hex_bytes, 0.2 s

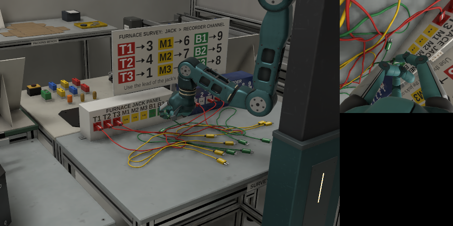R 6 653 1518, -47 73 49, -51 -68 53, 23, tips 0 30 107, 6 3 145, -20 11 155. Base. Camera 730, 1 39 92, 100 -3 0

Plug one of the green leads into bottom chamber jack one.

7C784E8E07D37218E1F22800800800800800800800800800800800800
